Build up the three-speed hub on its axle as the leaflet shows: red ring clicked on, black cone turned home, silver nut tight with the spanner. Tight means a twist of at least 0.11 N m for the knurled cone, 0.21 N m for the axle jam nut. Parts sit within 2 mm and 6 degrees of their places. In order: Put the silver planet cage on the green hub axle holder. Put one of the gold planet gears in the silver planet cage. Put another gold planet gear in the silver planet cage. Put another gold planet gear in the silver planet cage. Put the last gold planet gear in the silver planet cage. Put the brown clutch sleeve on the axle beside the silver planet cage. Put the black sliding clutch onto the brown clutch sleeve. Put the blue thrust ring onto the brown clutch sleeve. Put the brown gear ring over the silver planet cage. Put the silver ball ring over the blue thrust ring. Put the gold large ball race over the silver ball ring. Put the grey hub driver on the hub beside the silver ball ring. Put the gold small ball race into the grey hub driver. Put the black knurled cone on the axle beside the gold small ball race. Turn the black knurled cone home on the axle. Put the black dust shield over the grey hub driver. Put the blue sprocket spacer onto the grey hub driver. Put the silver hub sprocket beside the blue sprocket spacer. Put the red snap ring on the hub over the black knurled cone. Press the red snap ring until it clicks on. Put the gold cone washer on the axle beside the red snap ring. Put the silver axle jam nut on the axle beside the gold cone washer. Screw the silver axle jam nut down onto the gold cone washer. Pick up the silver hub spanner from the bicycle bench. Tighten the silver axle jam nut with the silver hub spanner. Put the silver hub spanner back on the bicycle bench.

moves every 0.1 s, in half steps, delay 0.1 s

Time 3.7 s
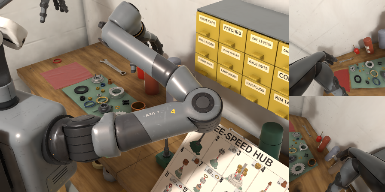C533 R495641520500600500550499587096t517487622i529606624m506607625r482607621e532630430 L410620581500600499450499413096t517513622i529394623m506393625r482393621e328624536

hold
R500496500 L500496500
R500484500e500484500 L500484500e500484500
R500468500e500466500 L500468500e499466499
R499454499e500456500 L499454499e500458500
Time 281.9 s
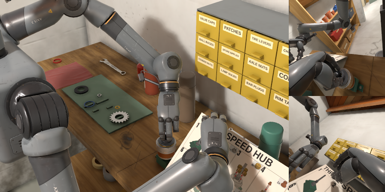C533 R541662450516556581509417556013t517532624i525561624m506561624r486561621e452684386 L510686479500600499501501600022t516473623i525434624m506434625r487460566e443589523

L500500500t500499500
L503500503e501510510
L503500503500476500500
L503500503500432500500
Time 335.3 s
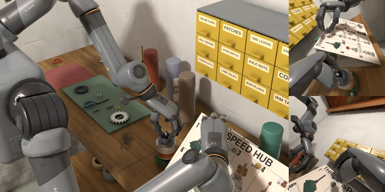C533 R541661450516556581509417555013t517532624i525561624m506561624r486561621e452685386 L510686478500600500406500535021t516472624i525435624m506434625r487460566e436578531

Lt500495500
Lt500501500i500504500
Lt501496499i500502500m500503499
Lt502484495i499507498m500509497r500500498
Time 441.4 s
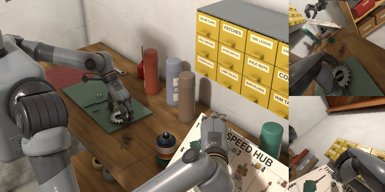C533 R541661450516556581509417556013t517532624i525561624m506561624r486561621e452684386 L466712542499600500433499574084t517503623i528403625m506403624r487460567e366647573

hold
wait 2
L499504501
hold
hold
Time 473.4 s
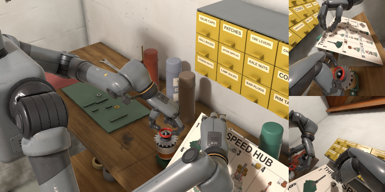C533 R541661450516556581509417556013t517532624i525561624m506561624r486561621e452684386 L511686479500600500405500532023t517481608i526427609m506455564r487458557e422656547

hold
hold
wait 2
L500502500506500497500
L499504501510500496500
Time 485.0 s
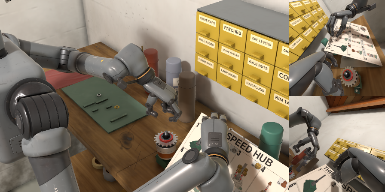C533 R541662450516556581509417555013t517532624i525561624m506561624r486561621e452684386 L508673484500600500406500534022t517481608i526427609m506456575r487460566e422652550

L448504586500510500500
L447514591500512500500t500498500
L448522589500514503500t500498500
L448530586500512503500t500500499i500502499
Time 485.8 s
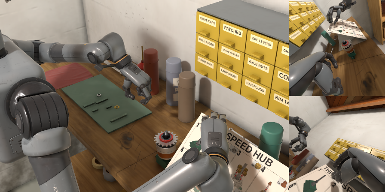C533 R541661450516556581509417555013t517532624i525561624m506561624r486561621e452684386 L487682522501600499413501550016t517476608i526432608m506456575r487460566e388653569

L449534588501512501500
L451534586500512500500
L451536586500512500500
L451536586501512501500
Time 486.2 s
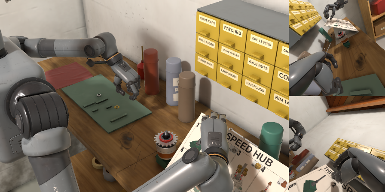C533 R541661450516556581509417555013t517532624i525561624m506561624r486561621e452684386 L476690541500600499419501558016t517476608i526432609m506456575r487460566e371649573

L454534581501512501500
L458534574501510501500
L468536558501508501500e480490500
L477538537499506501500e490498499
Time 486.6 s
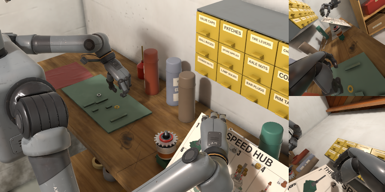C533 R541661450516556581509417555013t517532624i525561624m506561624r486561621e452684386 L466698558500600500424500565016t517476608i526432609m506456575r487460566e362645573

L487536521
L496534510
L500526503
L499512499
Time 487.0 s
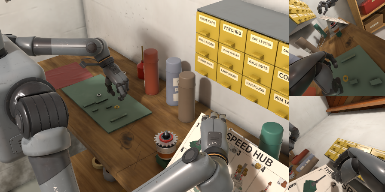C533 R541661450516556581509417556013t517532624i525561624m506561624r486561621e452684386 L464706563500600499425501566016t517476608i526432609m506456575r487460566e361646572

hold
hold
hold
hold
L497514503
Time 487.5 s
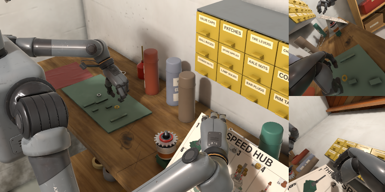C533 R541661450516556581509417556013t517532624i525561624m506561624r486561621e452684386 L464706562500600499425500566016t517476608i526432609m506456575r487460566e361647572

L496528504
L497534503
L499534501
L500530500
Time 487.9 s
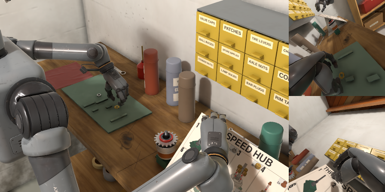C533 R541661450516556581509417556013t517532624i525561624m506561624r486561621e452684386 L463712563500600499425500566016t517476608i526432609m506456575r487460566e361648571

L500522500
L499516499
L499512499
L500508500
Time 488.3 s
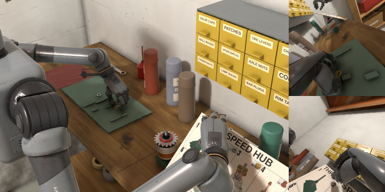C533 R541661450516556581509417556013t517532624i525561624m506561624r486561621e452684386 L463717563500600499425500566016t517476608i526432609m506456575r487460566e361651570

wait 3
L500500500
Lt500497500i500502500
Lt500495500i500504500
Li500505500
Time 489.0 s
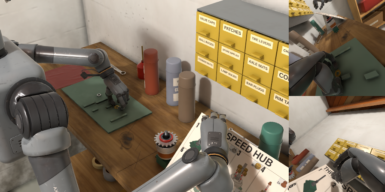C533 R541661450516556581509417556013t517532624i525561624m506561624r486561621e452684386 L463717563500600499425500566014t517475607i526433609m506456575r487460566e361651570

Li500505500
Lt500498500i500505500
Li500505500
Lt500498500i500505500
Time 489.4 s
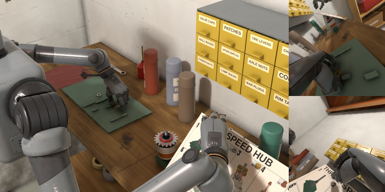C533 R541661450516556581509417555013t517532624i525561624m506561624r486561621e452684386 L463717563500600499425500566007t517471607i525439609m506456575r487460566e361651570

Lt500497500i500505500
Lt500500499i500501499
Lt500498499i500502498m500500497r500500498
Lr500500497
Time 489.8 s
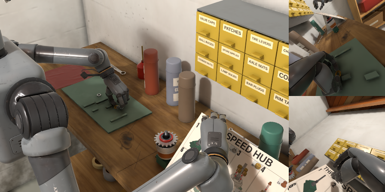C533 R541661450516556581509417555013t517532624i525561624m506561624r486561621e452684386 L463717563500600499425500566006t517471608i525441609m506456575r487460566e361651570

Lt501496499i500504499m500500497
Lm500500497r500500497
L500500500m500500497r500500497
Lm500500497
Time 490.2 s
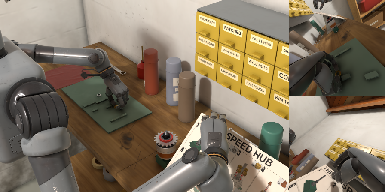C533 R541661450516556581509417555013t517532624i525561624m506561624r486561621e452684386 L463717563500600499425500566006t517471608i525441609m506456571r487460563e361651570

L500500500
L500492500m500499498r500499499
L500482500
L500472500
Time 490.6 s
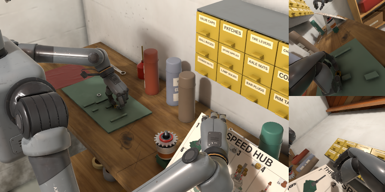C533 R541661450516556581509417556013t517532624i525561624m506561624r486561621e452684386 L463716563500600499425500566006t517471608i525441610m506456568r487459560e361651570

L500464500
L501452496
L506444489
L515444473500498500500
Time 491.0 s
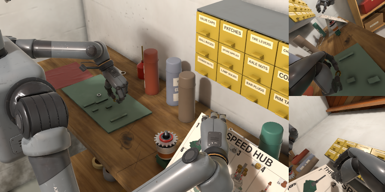C533 R541661450516556581509417556013t517532624i525561624m506561624r486561621e452684386 L463707562500600499425500566007t517471608i525441610m506455567r487459560e360648572

L527450456500494500500
L539458435500490500500
L548464421500488500500
L552468414500488500500
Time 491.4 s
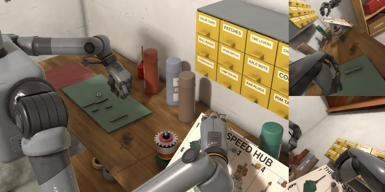C533 R541661450516556581509417556013t517532624i525561624m506561624r486561621e452684386 L470697551500600500421500562007t517471608i525441610m506455567r487459560e363646573

L552468411500488500500
L551470412500488500500
L549470414499488499500
L549468414500488497500
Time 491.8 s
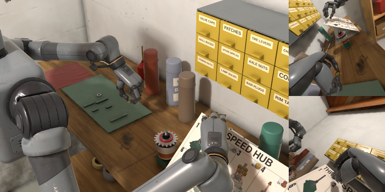C533 R541661450516556581509417556013t517532624i525561624m506561624r486561621e452684386 L481690532499600500416499554007t517471608i525441610m506455567r487459560e375651572

L552468414500488497500
L552468414500488500500
L551468415500488500500
L551470412499488499500
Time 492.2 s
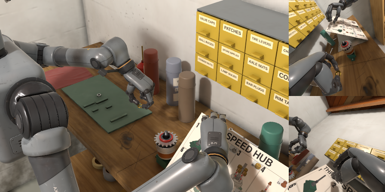C533 R541661450516556581509417556013t517532624i525561624m506561624r486561621e452684386 L492683512499600500411499546007t517471608i525441610m506455567r487459560e392655567

L551472412499488499500
L549478416501488499500
L545486421501490499500
L542492426499490499500
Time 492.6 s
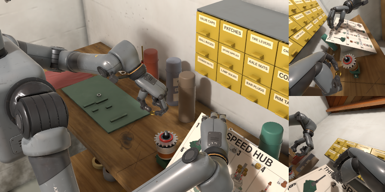C533 R541661450516556581509417556013t517532624i525561624m506561624r486561621e452684386 L503677493499600500407500538007t517471608i525441610m506455567r487459560e411655558

L538500433499490499500e555492459
L528510452e537494469
L518518470501496499500
L508526486
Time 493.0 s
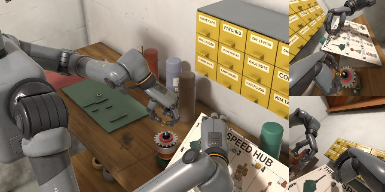C533 R541661450516556581509417555013t517532624i525561624m506561624r486561621e452684386 L510678481499600500405499532007t517471608i525441610m506455567r487459560e422654549

L501528496499500499500
L499518501
hold
hold
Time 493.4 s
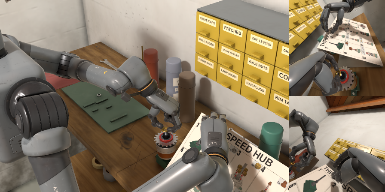C533 R541661450516556581509417556013t517532624i525561624m506561624r486561621e452684386 L511683479500600499405500532007t517471608i525441610m506455567r487459560e422656547

hold
hold
L503502500
L506504500
hold
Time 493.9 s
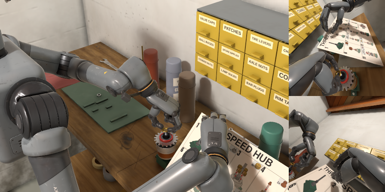C533 R541661450516556581509417556013t517532624i525561624m506561624r486561621e452684386 L511683479500600499405500532007t517471608i525441610m506455567r487459560e422656547

hold
L500500500
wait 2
L500502500
hold
L500502500
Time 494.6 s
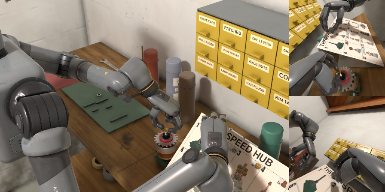C533 R541661450516556581509417556013t517532624i525561624m506561624r486561621e452684386 L511684479500600499405500532007t517471608i525441610m506455567r487459560e423656546

L500502500
L500502500
hold
hold
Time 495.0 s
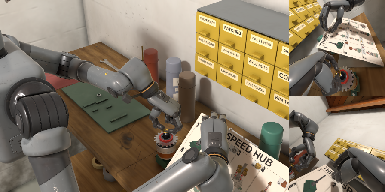C533 R541661450516556581509417556013t517532624i525561624m506561624r486561621e452684386 L512684479500600499405500532007t517471608i525441610m506455567r487459560e423656546

L499502499
hold
L500500500
hold
L501500501t500497499i500504497
hold
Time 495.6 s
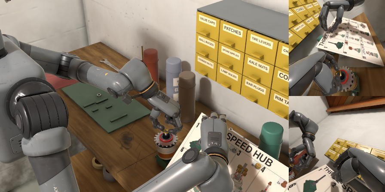C533 R541661450516556581509417556013t517532624i525561624m506561624r486561621e452684386 L512684479500600499405500532007t517471608i525441610m506455567r487459560e423656546

hold
L499502501
hold
L500502500
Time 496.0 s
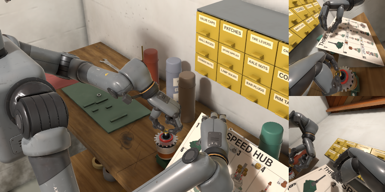C533 R541662450516556581509417555013t517532624i525561624m506561624r486561621e452684386 L512685479500600499405500532007t517471608i525441609m506455567r487459560e422656546

hold
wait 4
L500502500
hold
L500502500
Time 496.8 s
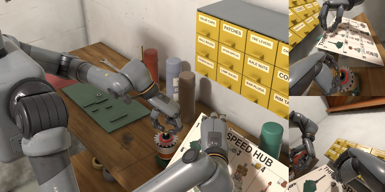C533 R541661450516556581509417556013t517532624i525561624m506561624r486561621e452684386 L512685479500600499405500532007t517471608i525441609m506455567r487459560e422656546

L500504500
hold
hold
hold
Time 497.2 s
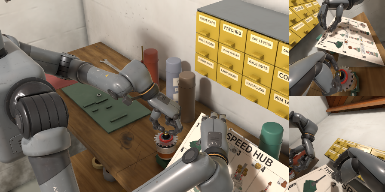C533 R541661450516556581509417556013t517532624i525561624m506561624r486561621e452684386 L512686479500600499405500532007t517471608i525441608m506455567r487459560e422657546

hold
L499502501
L499504501
L499506501
L499506501
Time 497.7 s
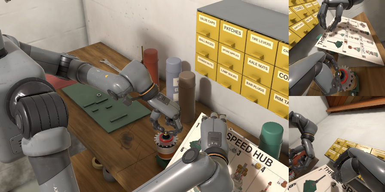C533 R541661450516556581509417555013t517532624i525561624m506561624r486561621e452684386 L512686479500600499405500532007t517471608i525441608m506455567r487459560e422657546

hold
hold
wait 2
Li500502499
Lt500499500i500501500
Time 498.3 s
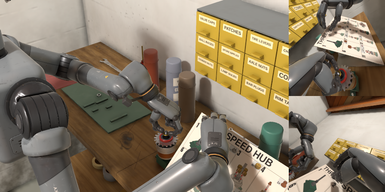C533 R541662450516556581509417555013t517532624i525561624m506561624r486561621e452684386 L511687479500600499405500532007t517471608i525441609m506455567r487459560e422657546

Lt500501500i500499500
L500500500t500502500
Lt500503500i500498500
Lt500503500i500494500m500501503r500501502
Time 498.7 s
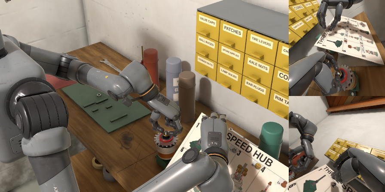C533 R541661450516556581509417556013t517532624i525561624m506561624r486561621e452684386 L511687479500600499405500532008t517472608i525440609m506455567r487459560e422657546

Lt500501499m500501505r500501504
Lm500500505r500501505
Lt500499500m500500504r500500504
Li500499500m500500503r500500503
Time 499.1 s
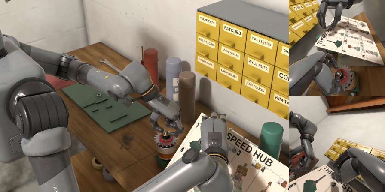C533 R541661450516556581509417556013t517532624i525561624m506561624r486561621e452684386 L512687479500600499405500532012t517474607i526435609m506456572r487460564e422657546

hold
hold
L500476500
L499450501t500502499i500498500
L496438504
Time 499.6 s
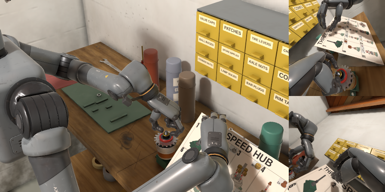C533 R541662450516556581509417556013t517532624i525561624m506561624r486561621e452684386 L512685479500600499405500532012t517474608i526434609m506456574r487460567e422657546

L490442513t500502500
L477460534500496500500
L463480554500494500500
L449496574500492500500
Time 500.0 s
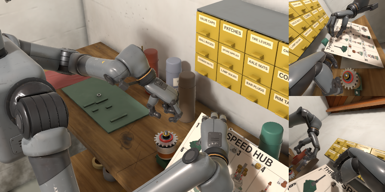C533 R541662450516556581509417555013t517532624i525561624m506561624r486561621e452684386 L509673483500600499405500531015t517475607i526432609m506456574r487460567e422653549

L441504585501492501500
L438512591501490501500
L439518589499490501500
L441522588499492501500e404502540
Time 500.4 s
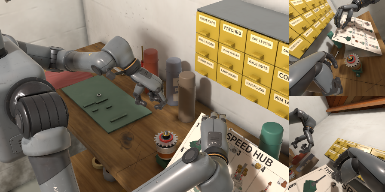C533 R541661450516556581509417555013t517532624i525561624m506561624r486561621e452684386 L497674501501600500403501524015t517476608i526432609m506456574r487460567e407656560

L439526586501492501500
L439528586501490501500
L441526588501490501500
L441526588501492501500
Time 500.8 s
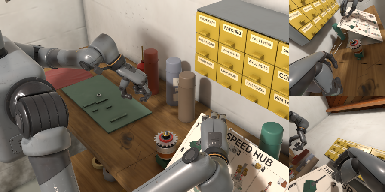C533 R541661450516556581509417555013t517532624i525561624m506561624r486561621e452684386 L485679520501600499402501518015t517476608i526432609m506456574r487460567e385656568

L441528588499492501500
L442526586499492501500
L442526586501490501500
L441526588501490501500
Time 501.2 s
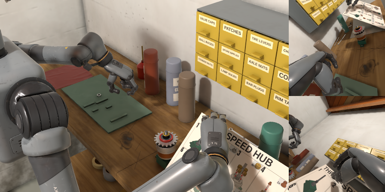C533 R541661450516556581509417555013t517532624i525561624m506561624r486561621e452684386 L472685540500600499401500511015t517476608i526432609m506456574r487460567e363652570

L439526586500492500500
L441526585500492500500
L441528588501490501500
L441526588501490501500
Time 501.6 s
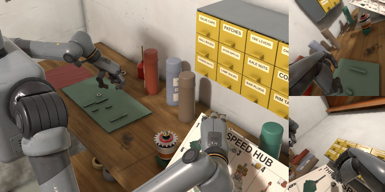C533 R541661450516556581509417555013t517532624i525561624m506561624r486561621e452684386 L459691559500600499400500505015t517476608i526432609m506456574r487460567e345643569

L444526585500490500500
L448526578500492500500
L456526567500494500500
L468530547500494500500
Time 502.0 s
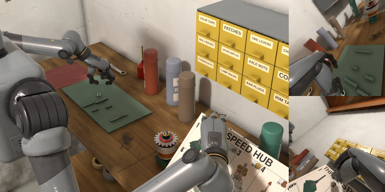C533 R541661450516556581509417555013t517532624i525561624m506561624r486561621e452684386 L447697578500600499400500498015t517476608i526432609m506456574r487460567e335633566

L480534528501496501500
L492536514
L497532506
L500518500
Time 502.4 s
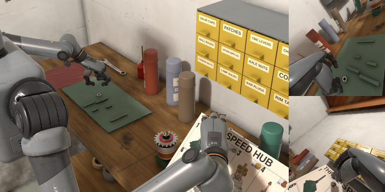C533 R541661450516556581509417555013t517532624i525561624m506561624r486561621e452684386 L442704585500600500400500495015t517476608i526432609m506456574r487460567e334634565

hold
L500500500
hold
hold
L497514503500504500500
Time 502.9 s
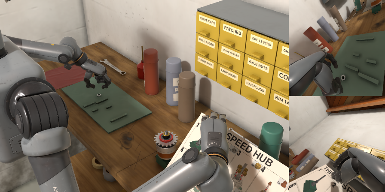C533 R541661450516556581509417556013t517532624i525561624m506561624r486561621e452684386 L442706585500600500400500495015t517476608i526432609m506456574r487460567e334635565

L496528504500508500500
L497534503
L499534501500502500500
L500530500
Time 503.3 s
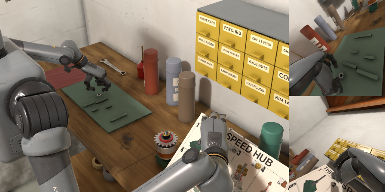C533 R541661450516556581509417556013t517532624i525561624m506561624r486561621e452684386 L442711586500600500400500498015t517476608i526432609m506456574r487460567e335638565

L500524500
L500516500
L499512499
hold
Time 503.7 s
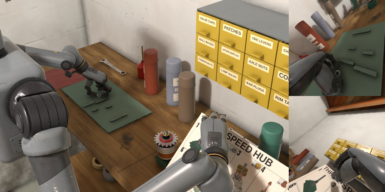C533 R541661450516556581509417556013t517532624i525561624m506561624r486561621e452684386 L442717586500600500400500499015t517476608i526432609m506456574r487460567e336641564

hold
L500502500
hold
Lt501500500
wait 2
L500500500
Lt500498501i500502501
L500498500t500495500i500504500
Li500505500
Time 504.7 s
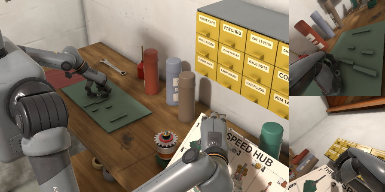C533 R541661450516556581509417556013t517532624i525561624m506561624r486561621e452684386 L442717586500600500400500499014t518475608i526433609m506456574r487460567e336642564

Li500505500
Lt500498500i500505500
Li500505500
Lt500498500i500505500
